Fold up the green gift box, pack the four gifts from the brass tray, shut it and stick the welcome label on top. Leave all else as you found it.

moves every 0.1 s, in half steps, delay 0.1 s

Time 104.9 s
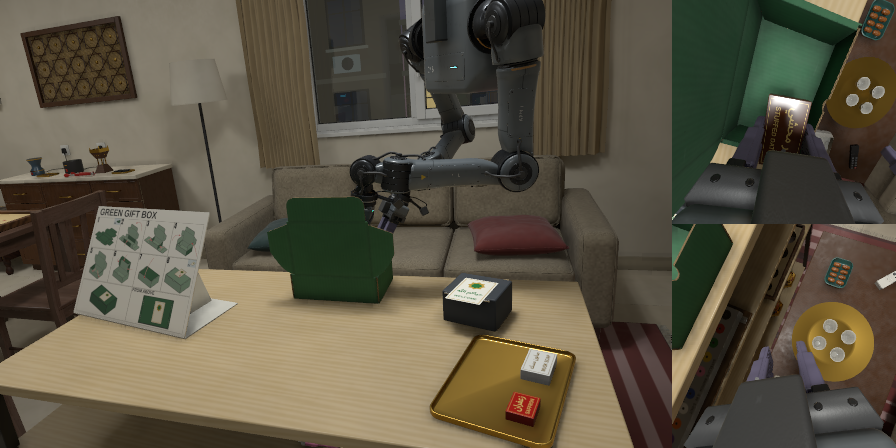C516 R522623609451586487476500597036e603552679 L501609553483598503523501597052e603562543

L411520537502516506500
L440536525501512504500
L475528511501506502500
hold
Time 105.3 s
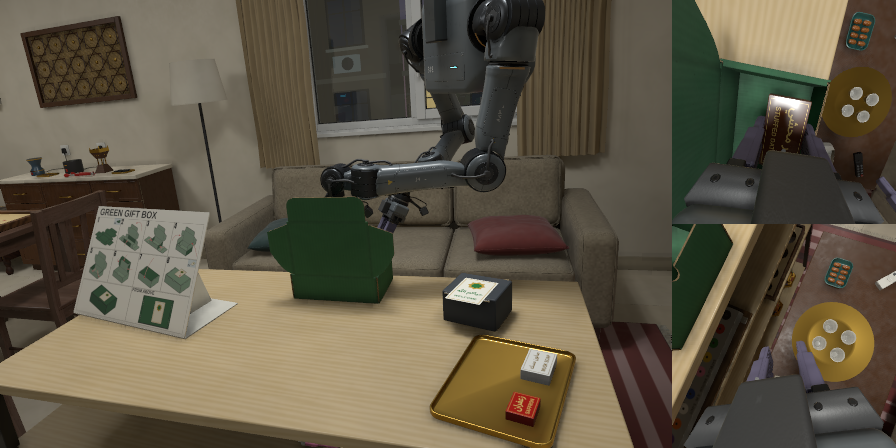C516 R522623609451586487476500597036e603552679 L484614560481598506534500594052e583560543

hold
L502500499
hold
L499516498
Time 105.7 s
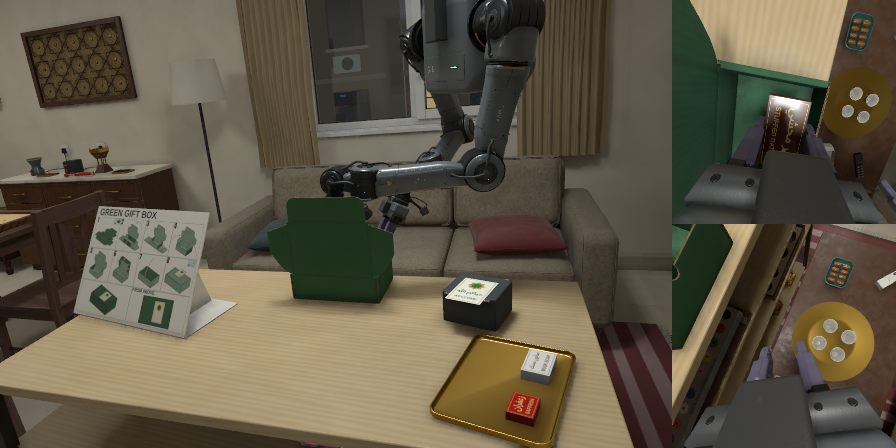C516 R522623609451586487476500597036e603552679 L484614560481598507534500594052e583560543

L500544500
L500560500
L502560499
L500552500
